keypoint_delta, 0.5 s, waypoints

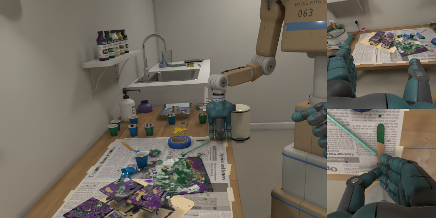R 234 535 1309, 1 100 0, 16 0 99, 0, tips 0 -12 179, 43 6 183, 14 6 183, -14 6 183, -43 6 183. L 350 267 672, -91 41 10, 15 9 98, 156, tips 0 97 180, 43 -93 183, 14 -93 183, -14 -93 183, -43 -93 183. Camera 1323, -2 28 96, 100 9 0

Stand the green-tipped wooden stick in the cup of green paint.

R467450527496501532484494541t500517492i500493497m500493497r500493497l500493497 L500500500499500501499500501
